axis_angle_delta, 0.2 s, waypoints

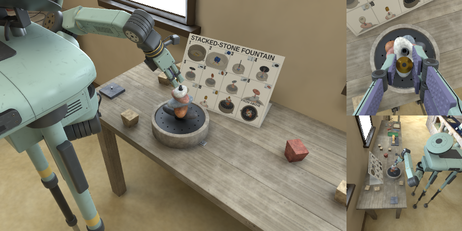R 553 -102 264, 47 -13 -87, -29 -96 -1, 23. Base. Camera -47 -611 785, 57 49 -66, 65 -76 0

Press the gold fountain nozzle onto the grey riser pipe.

position: 0.0 -0.1 0.1; rotation: -0.68 0.22 -0.69 0.7; gripper: 0.0
base: 0.0 0.0 0.0
